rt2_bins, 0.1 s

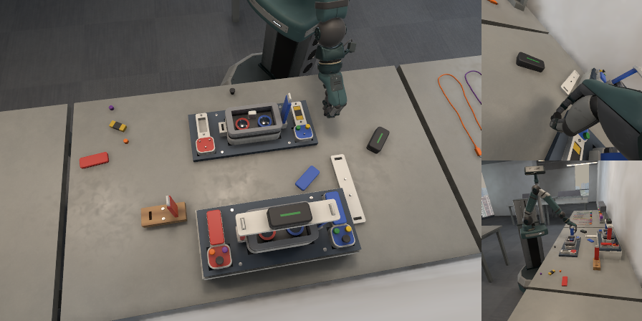R 266 464 58, 3 2 -100, 41 91 3, 6, tips 15 31 124, 16 60 125, 7 44 69. Base. Camera 806 658 826, -27 -28 -92, -77 64 3

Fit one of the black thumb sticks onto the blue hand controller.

0 145 129 133 128 128 120 255 128 128 128 128 128 128 128 128 127 128 128 128
